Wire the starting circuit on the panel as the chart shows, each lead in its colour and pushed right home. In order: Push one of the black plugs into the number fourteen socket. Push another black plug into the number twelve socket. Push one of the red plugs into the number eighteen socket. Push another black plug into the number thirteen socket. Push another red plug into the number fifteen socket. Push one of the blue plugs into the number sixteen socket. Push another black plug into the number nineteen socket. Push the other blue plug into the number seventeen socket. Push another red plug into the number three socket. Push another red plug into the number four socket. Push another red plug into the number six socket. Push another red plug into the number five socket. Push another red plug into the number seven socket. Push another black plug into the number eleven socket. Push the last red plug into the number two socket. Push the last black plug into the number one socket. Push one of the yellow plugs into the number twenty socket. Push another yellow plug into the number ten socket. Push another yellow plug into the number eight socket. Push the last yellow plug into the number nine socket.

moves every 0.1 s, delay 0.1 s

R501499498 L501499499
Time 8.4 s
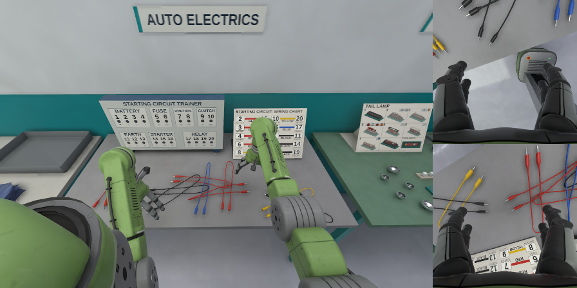C543 R538656371500600500406500535126t518426647i518574647m482574647r482426647e543599294 L426656331500600500594500465126t518574647i518426647m482426647r482574647e452621264 E521542

R506499493 L508499502502500501500
R515499486 L518500506505500501500
R527500478 L532502512503501501500
R537500470 L544502518498504499500
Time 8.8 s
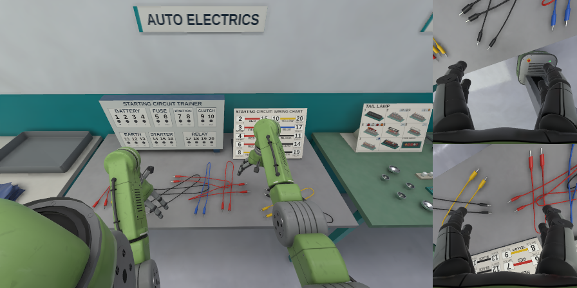C543 R542656368500600500406500535126t518426647i518574647m482574647r482426647e545602291 L431657333499600504594502465126t518574647i518426647m482426647r482574647e453623263 E521542

R544501464500501500500 L553502523496512499500
R548501461500503500500 L557502525497523500500
R549500459500504500500 L559503526499531500500
R550500458499504500500 L559503526500536499500
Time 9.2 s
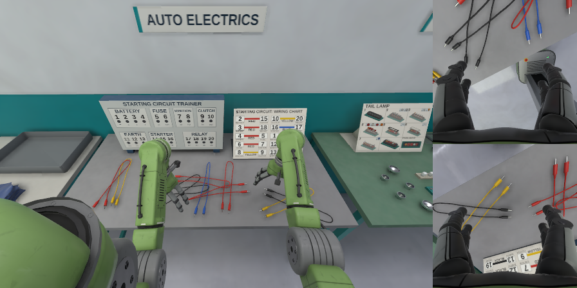C543 R560656354500600502407500538126t518426647i518574647m482574647r482426647e552612280 L452658343498600499583501445126t518574647i518426647m482426647r482574647e454622270 E521542

R551500458499504500500 L553503529500539499500e514496530
R551500459499504499500e512504485 L544503533501540500500e515493533
R550500459500505499500 L517501532501540500500
R550501459500505500500 L482501525501539499500
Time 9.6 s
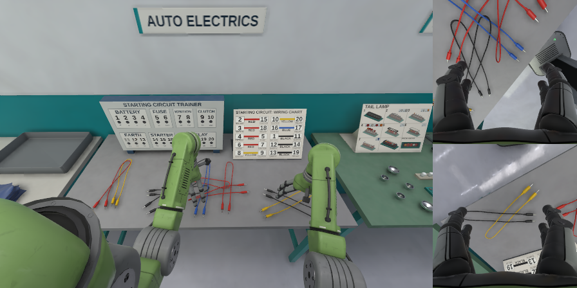C543 R580657338501600502410500543126t518426647i518574647m482574647r482426647e559618267 L472661356497600499543500410126t518574647i518426647m482426647r482574647e460621283 E521542

R550501458500505500500 L457499517501539499500
R549499458500506499500 L448498510501540500500
R549500458500506499500 L448497506501540501500
R550500458500506499500 L449498504501539501500
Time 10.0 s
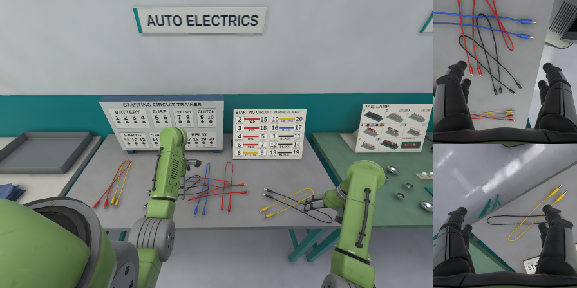C543 R600658321501600503413499550126t518426647i518574647m482574647r482426647e566621256 L455661363498600500489500401126t518574647i518426647m482426647r482574647e457618288 E521542

R550501458499506499500 L451498502501539501500
R549500459500506499500 L451498499501539501500
R548500457500506499500 L451498494501539501500
R545500454500506499500 L451499489501539501500
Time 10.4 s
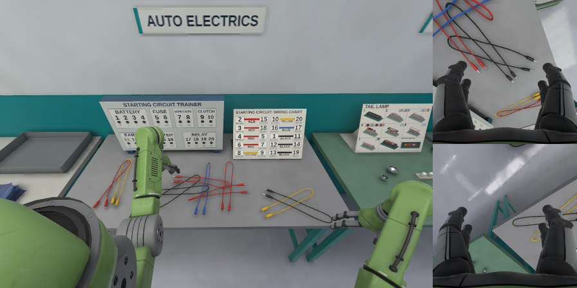C543 R621658305501600504418499557126t518426647i518574647m482574647r482426647e572622248 L435660364498600503438501422126t518574647i518426647m482426647r482574647e450615288 E521542

R540500450500506499500 L452499484501539502500
R535500446500506499500 L453498481501539502500
R531500444500506499500 L453498478500539501500e487497491
R529500443500506499500 L452498477500539501500e485498493
